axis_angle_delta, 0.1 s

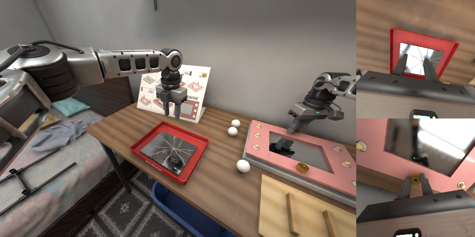R 562 -452 838, 0 0 -100, -15 99 0, 25. L 533 75 901, -1 0 -100, -47 -89 0, 42. Base. Head 6 36. Camera 127 9 1176, 81 8 -58, 10 -100 0

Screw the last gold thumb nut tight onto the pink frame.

right position: 0.0 0.0 0.0; rotation: -0.11 -0.09 0.99 0.1; gripper: 3.8
base: 0.0 0.0 0.0
